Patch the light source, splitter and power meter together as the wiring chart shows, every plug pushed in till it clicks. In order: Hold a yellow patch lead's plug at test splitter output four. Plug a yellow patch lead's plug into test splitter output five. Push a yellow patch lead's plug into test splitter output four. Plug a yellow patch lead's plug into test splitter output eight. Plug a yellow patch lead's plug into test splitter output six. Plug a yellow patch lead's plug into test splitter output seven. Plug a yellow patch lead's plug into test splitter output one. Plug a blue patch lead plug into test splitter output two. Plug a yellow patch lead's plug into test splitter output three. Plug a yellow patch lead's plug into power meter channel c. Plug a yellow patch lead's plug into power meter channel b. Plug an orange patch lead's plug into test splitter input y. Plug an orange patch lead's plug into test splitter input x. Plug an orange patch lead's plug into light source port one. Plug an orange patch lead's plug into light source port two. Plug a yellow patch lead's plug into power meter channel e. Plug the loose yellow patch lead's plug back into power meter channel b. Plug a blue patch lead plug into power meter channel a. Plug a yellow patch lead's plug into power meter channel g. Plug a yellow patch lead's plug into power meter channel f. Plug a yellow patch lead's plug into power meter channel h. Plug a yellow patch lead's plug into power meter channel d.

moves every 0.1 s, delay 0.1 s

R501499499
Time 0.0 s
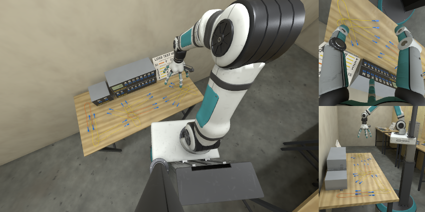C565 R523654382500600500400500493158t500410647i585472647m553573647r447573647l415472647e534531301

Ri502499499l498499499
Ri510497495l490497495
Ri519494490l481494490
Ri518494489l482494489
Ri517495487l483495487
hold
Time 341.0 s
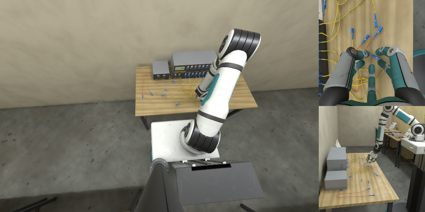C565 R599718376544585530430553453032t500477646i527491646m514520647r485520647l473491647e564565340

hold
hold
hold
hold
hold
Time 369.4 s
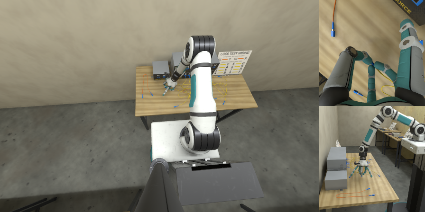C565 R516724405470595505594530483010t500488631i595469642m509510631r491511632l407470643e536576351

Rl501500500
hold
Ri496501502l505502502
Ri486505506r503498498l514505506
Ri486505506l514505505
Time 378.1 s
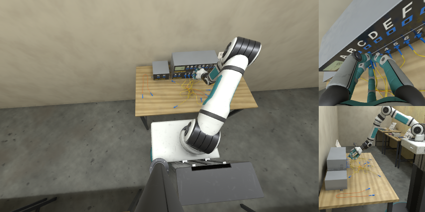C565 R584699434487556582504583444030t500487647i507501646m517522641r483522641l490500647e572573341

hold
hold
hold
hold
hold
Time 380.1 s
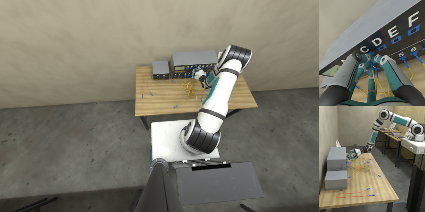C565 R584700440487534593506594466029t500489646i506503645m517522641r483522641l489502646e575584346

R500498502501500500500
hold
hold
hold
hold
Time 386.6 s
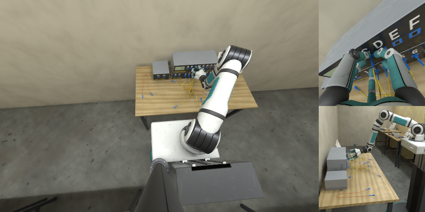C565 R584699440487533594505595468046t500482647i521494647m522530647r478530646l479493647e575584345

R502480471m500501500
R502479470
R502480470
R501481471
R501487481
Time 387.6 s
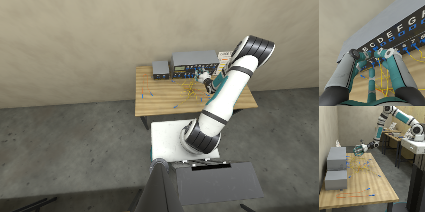C565 R585686421487533594505595468048t500482647i521494647m523531647r477531646l479493647e577569336

R492503479496497501500t500484490i588471481m498497491r502497491l412471481
R490504473494490499500t500494488m495494489r504494489
R490504471492482496500t500504491m494492491r505493491
R491505470491476493500t500508495m494492495r506492495
R491505471491474491500m494492498r506491498
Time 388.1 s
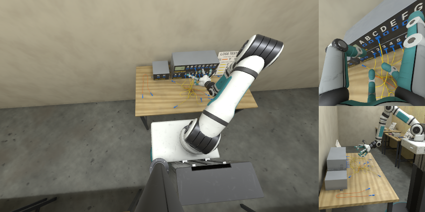C565 R581688411474541587512591461049t500468634i609464632m519526634r481526634l390464632e580565331

R490504472492474490500m497495499r503496499
R490504473492474489500t500503500m497496500r503496500l498500498
R491504475493474487500t500503500m498497500r503497500
R491503476493474486500t500504500m498497500
R490504478493474486500t500505500
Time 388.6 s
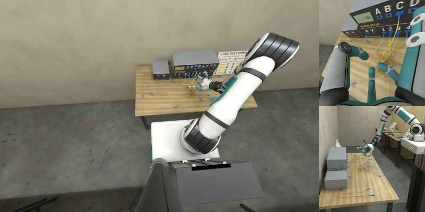C565 R575692396449560561548579462030t500475633i612464629m513518633r487518633l389464631e582560326

R489506481494474486500t500503499i499500501m499498499r501499499l498499498
R488509488495474486500t500500501i501500500m499500500r500499500l497499497
R487511496496474486500t500500499m499500500
R488512503497474486500t500503499i498501502m498498499r501498499l499500499
R489511508498474486500t500501500i500500499m501500500r500500501l497499497
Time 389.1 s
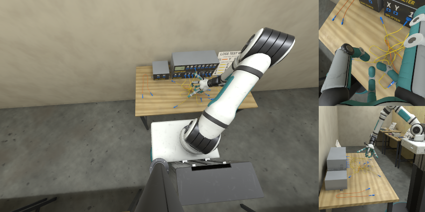C565 R569697387446579528579559487025t500479632i613463629m511516632r488516632l390464632e576558328

R490511511500475486500
R491511512500475486500i504499496m501501501r500501501
R491510513501475485500i504499496
R491510514501475485500l497499497
R491511513501476485500i504498496
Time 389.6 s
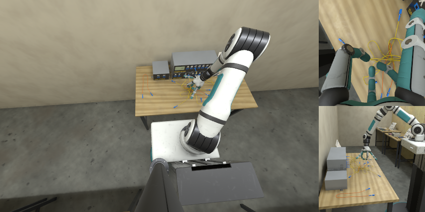C565 R564704393461592504589536528024t500480632i610465632m512516633r489516633l389464631e566562337

R491511514502476485500
R490511514502475486500i503499497
R490511513502475486500i501500499
R489514516502477488500
R487519521503480490500
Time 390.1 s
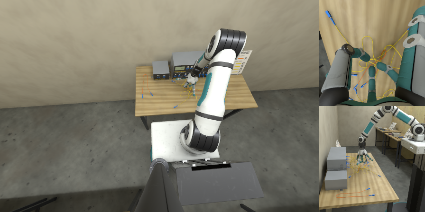C565 R560711400488599494572512568024t500480632i612464630m512516633r489516633l389464631e554567344

R483525528503485493500
R480530534504491497500
R482529531504495499500i502499498
R486522523503497500500
R493511513
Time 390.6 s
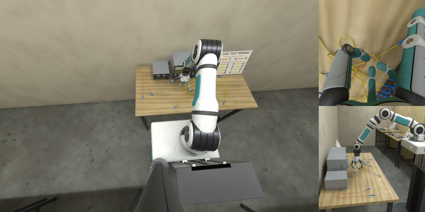C565 R552725416500600498554502584024t500480632i612464630m512516633r489516633l389464631e546583353

hold
hold
hold
R500499499501500500500
R500502501
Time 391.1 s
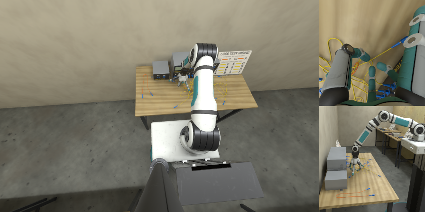C565 R550728420500600499553501585024t500480632i613463629m512516633r489516633l389464631e545587354

R500509505
R500515509
R499516511
R499515509
R500513504
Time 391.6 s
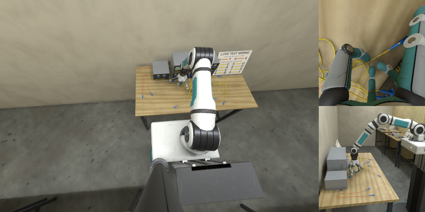C565 R549733423500600500553500585024t500480632i613463629m512516633r489516633l389464631e544594356

R501509500
R501504499r500500499
hold
hold
hold
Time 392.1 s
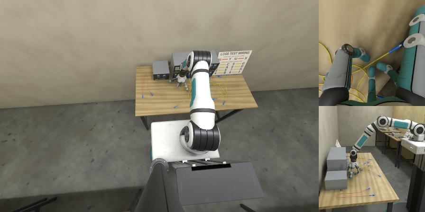C565 R549738425501600500553500585024t500480632i613463629m512516633r489516632l388464630e544598357

Rt500504500m498497500r502497500
Rt500505500m497496500r502496500l499500499
Rm497496500r502496500
Rt500505500m497496500r503496500
Rt500504500m497496500r503496500
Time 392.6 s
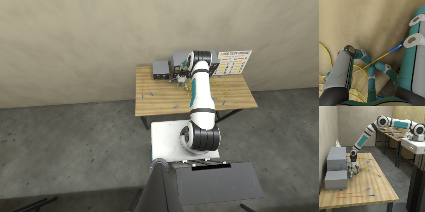C565 R549738425501600500553500585016t500484632i613463629m509513632r490513632l389464631e544598357

Rt500505500m497496500r503496500
Rt500505500m497496500r503496500
Rt500505500m497496500r503496500
Rt500505500m496496501r504496500l498499498
Rt500505500m495495502r505496501
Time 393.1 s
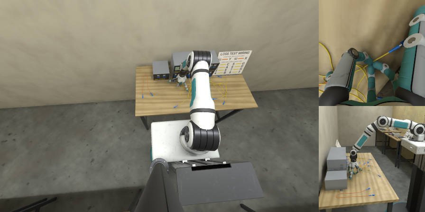C565 R549738425500600500553500585003t500492632i613463629m506507633r493508633l389464631e544598357

Rt500505500m495495501r505495501
Rt500501498m498499498r506494499
Rt500504497i499500500m497498498r504498498
Rt500506495i498501502m495496497r505496496l501500501
Rt500508494i495502505m494495496r506496495l505502504
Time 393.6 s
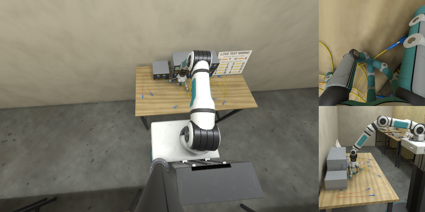C565 R550737425500600500553499585000t500492635i613463629m506505635r495504635l388463630e544598357

Ri494502505l508503507
Ri493502506l506502505
Ri494502504l506502505
Ri496501503l506502505
Ri496501503
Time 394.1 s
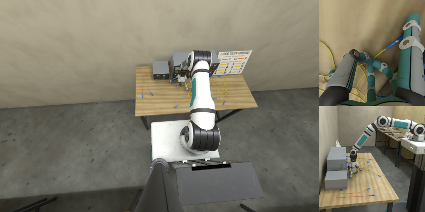C565 R550737425500600500553500585000t500493635i605466637m505504635r494505635l393466635e544598357

Ri494502504l506502505
Ri495501503
R500500498
R500496497i494502504
R496492486i494502504l506501504
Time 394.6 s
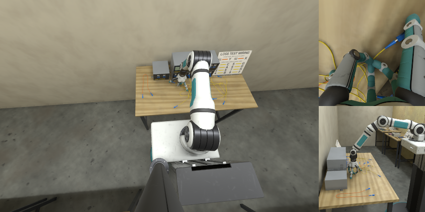C565 R549737425500600500553500585000t500493635i603467637m505504635r494505636l395467636e545598357

R492489472i493502504
R489490464i494502504l503500502
R489495462i494502503l503501502
R489499462l502501501
R490500464l500500499
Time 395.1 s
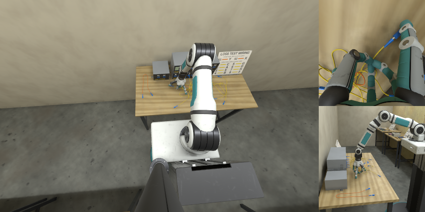C565 R545733411500600500553499585000t500493635i594470643m505504635r494505636l401468641e542585354

R494506476i497501501l501500500
R498513490l504501502
R500512498l506502503
R500507499
R500506499499500499500l506502503
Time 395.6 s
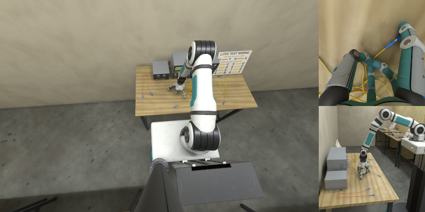C565 R542736401499600500553500585000t500493635i592470643m505504635r494505636l403468641e541583354

hold
hold
hold
Ri498501501r506495495l505502503
Rt500502496i503499499m497499497r503499496l501501501
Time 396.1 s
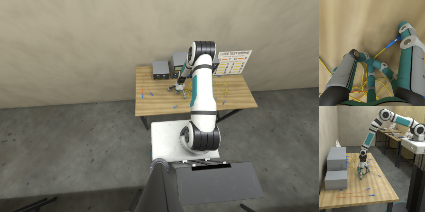C565 R542736402498600499553501585000t500493635i592470643m505504635r494505636l403468641e541583354

Rt500493497i508498495m503508499r497507497l495499497
Rt500487498i513496492m505510497r494512500l488496491
Rt500488500i512497493m507512501r494511499l490497493
Ri510497493m505508499r496507499l491497493
Ri508498493l492498493
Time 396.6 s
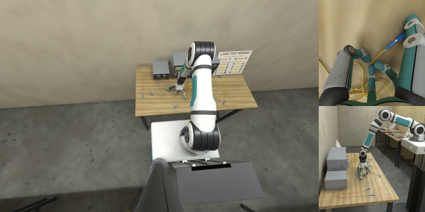C565 R542737401499600499553501585018t500482633i605466635m510513633r490514634l393465634e541584354

Ri506498494l496499496
Ri504498496
Ri504499496
Ri504499496
hold
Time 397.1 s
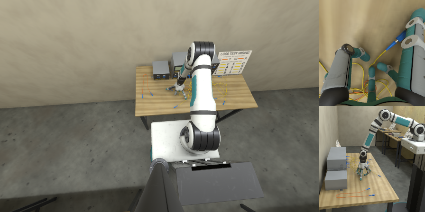C565 R542737401500600499553500585026t500479633i610464632m512517632r488517633l387463629e541584354

Ri504499496
hold
hold
hold
R502500499
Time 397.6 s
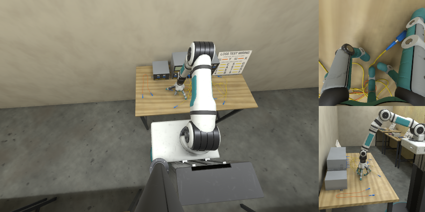C565 R542737401500600499553500585026t500479633i611464631m512517632r488517633l387463629e541584354

hold
R501499499
hold
hold
R500485499
